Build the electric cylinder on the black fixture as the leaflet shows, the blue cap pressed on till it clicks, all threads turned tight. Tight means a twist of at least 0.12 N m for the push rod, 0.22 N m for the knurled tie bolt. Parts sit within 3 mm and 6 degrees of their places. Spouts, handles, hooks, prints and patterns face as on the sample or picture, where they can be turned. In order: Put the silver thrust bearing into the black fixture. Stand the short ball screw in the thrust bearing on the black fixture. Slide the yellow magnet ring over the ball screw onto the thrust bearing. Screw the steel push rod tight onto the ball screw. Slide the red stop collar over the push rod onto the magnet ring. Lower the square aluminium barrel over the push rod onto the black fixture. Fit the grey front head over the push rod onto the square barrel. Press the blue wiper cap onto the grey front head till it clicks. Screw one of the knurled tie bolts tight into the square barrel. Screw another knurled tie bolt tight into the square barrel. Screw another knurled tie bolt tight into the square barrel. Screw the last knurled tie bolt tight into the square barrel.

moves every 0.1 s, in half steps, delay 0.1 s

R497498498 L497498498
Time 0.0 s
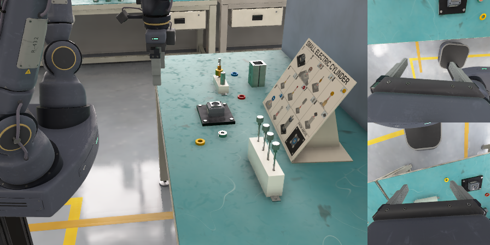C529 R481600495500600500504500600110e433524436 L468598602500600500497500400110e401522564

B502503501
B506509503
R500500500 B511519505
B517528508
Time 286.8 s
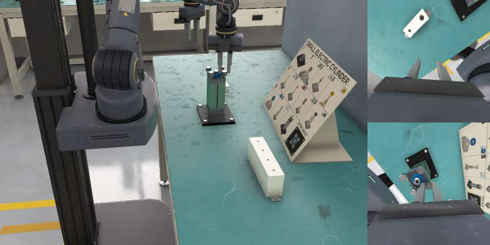C529 R532627568500600500598500481018e460537567 L506619639500600500438500422043e437522643

R498498496500398500500
R500498497500394500500e517474456
R498498499500394500500
R497498498500394500500
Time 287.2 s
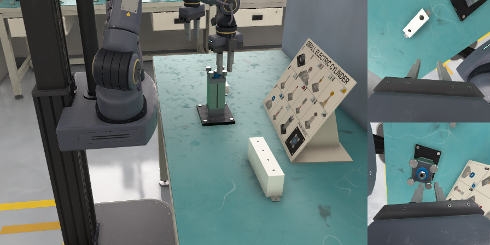C529 R532627568500600500585500552028e463532558 L506619639500600500438500422043e437522643

R497498498500394500500
R498498499500396500500e520484458
R498498499502396501500
R500498497502396501500
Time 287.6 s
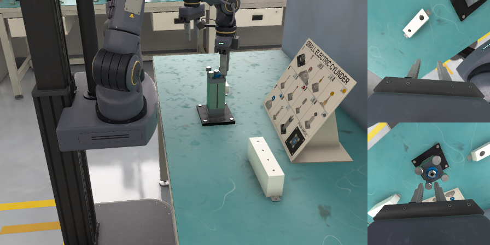C529 R532627568500600500523500597028e468527548 L506619639500600500438500422043e437522643

R500498497501394498500e522490462
R497498498501394498500
R497500498500394500500
R498500499500396500500
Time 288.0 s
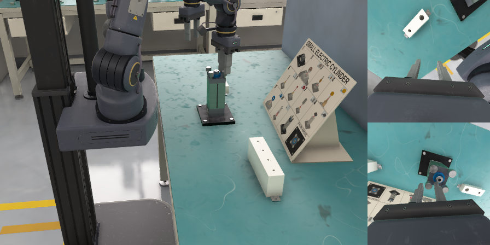C529 R532627568500600500448500585028e473525539 L506619639500600500438500422043e437522643

R498498499500394500500
R498498499500396500500e518498471
R500498497500394500500
R498500499500396500500
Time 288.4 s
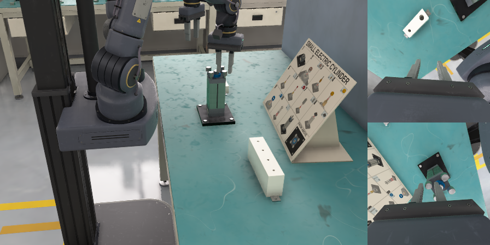C529 R532627568500600500403500522028e478524532 L506619639500600500438500422043e437522643

R497500498501398498500
R497498498501396498500
R498498499500394500500e516504477
R498500499500394500500
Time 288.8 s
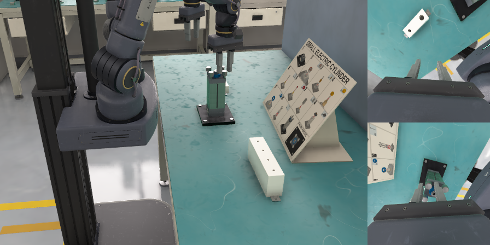C529 R532627568500600500415500448028e482524525 L506619639500600500438500422043e437522643

R498500499500396500500
R498498499500394500500
R498498499500394500500
R498498499500402500472e514504480
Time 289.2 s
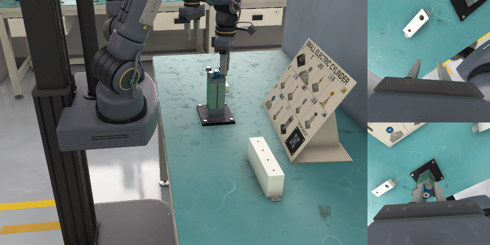C529 R532627568500600500477500403028e486526520 L506619639500600500438500422043e437522643

R498498499501438498500
R498498499501476498500
R497500498500494500500
hold
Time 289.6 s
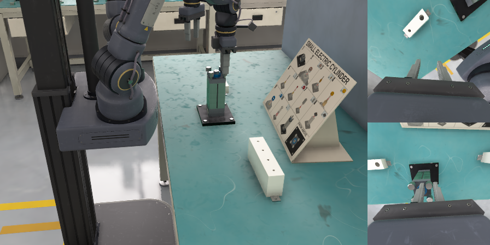C529 R532627568501600500515500401019e488526517 L506619639500600500438500422043e437522643

hold
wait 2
R498500499502546501500
R498500499502590501500
R498500499500604500500
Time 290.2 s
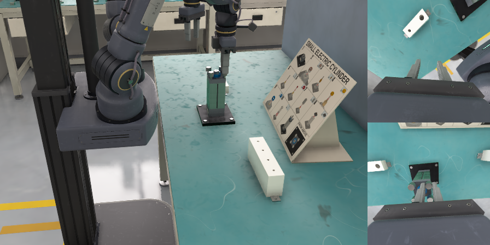C529 R532627568500600500502500400018e487526518 L506619639500600500438500422043e437522643

R498500499500606500500e480494528
R498500499502606501500
R498500499500606500500
R498500499500606500500
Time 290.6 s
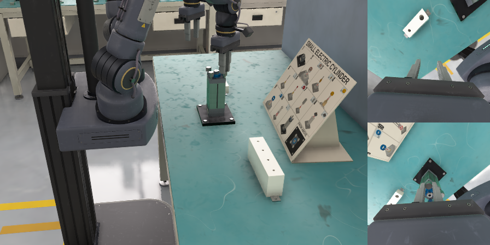C529 R532627568500600500438500422018e484525523 L506619639500600500438500422043e437522643

R498500499500608500500e480496532
R498500499500608500500
R498500499500608500500
R498500499500604500500e478500534
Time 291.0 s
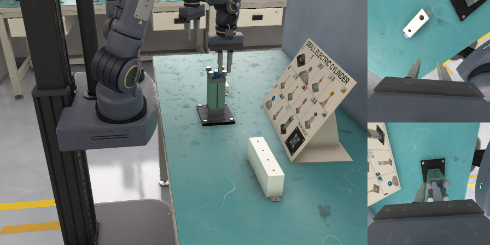C529 R532627568500600500400500500018e479524529 L506619639500600500438500422043e437522643

R498500499500606500500
R498500499500608500500
R498500499500608500500
R498500499500606500500e478506541
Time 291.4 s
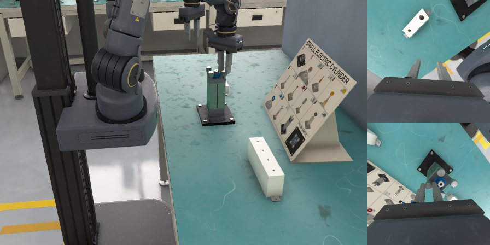C529 R532627568500600500423500563018e475524536 L506619639500600500438500422043e437522643

R498500499500606500500
R498500499500606500500
R498500499500608500500e478514545
R498500499500606500500
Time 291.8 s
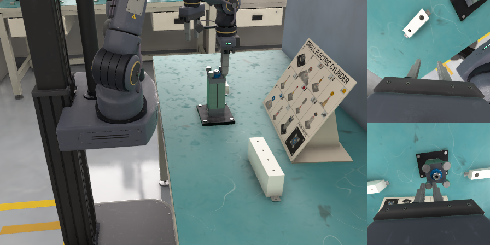C529 R532627568500600500492500600018e470526544 L506619639500600500438500422043e437522643

R498500499500604500500
R498500499500588500500
R498500499500568500500e486516534
R498500499500562500500
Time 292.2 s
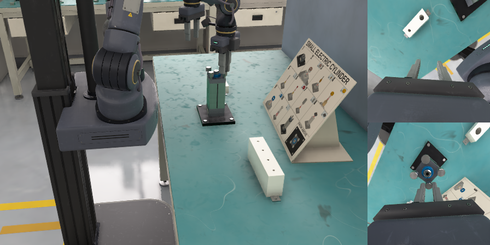C529 R532627568500600500568500573018e465529553 L506619639500600500438500422043e437522643

R498500499500562500500
R498500499500564500500
R498500499500558500500
R498500499500538500500
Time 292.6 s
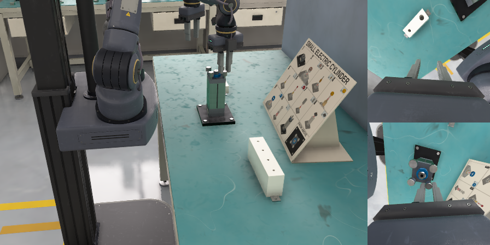C529 R532627568500600500593500536018e463532559 L506619639500600500438500422043e437522643

hold
hold
R498500499500504500510
hold
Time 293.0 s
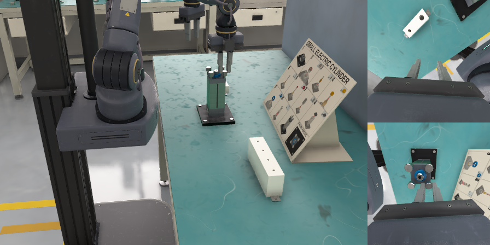C529 R532627568500600500598500521018e462533561 L506619639500600500438500422043e437522643

hold
hold
R498498496
R498486496500498500500
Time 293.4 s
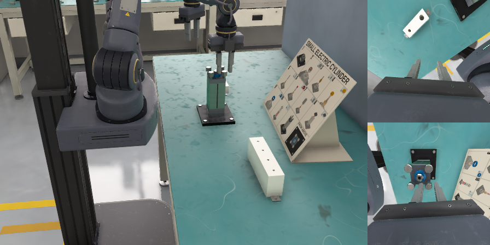C529 R532627568500600500598500520028e462533561 L506619639500600500438500422043e437522643

R495472497500496500540
R488450496500486500540
R475432494500476500528e464474467
R459428493500470500500e451470458
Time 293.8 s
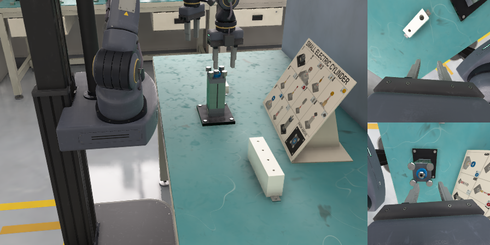C529 R531621568500600500597500525057e460531558 L506619639500600500438500422043e437522643

R447434492500466500500e445468449
R441448490500470500500e447472447
R443458491500474500500e450478450
R454478492500484500500
